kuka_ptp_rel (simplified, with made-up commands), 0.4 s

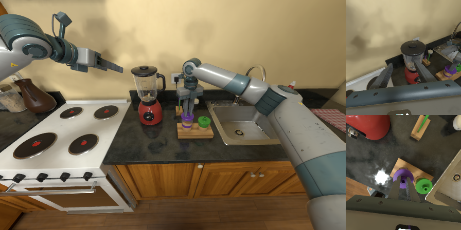R joints 91 20 -79 82 89 -101 40, 675 -85 157, 0 0 -100, 37 -93 0, 20. L joints 98 61 -66 119 -111 70 -137, 679 276 410, 82 -27 -50, -31 -95 0, 76. Torso joints 739. Base. Head 0 38. Camera 143 2 566, 79 0 -62, 0 -100 0

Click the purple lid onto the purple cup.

R: PTP_REL {A1 -1.46, A2 0.40, A3 -0.45, A4 0.70, A5 -1.11, A6 1.13, A7 0.09}
R: GRIP(0.0)
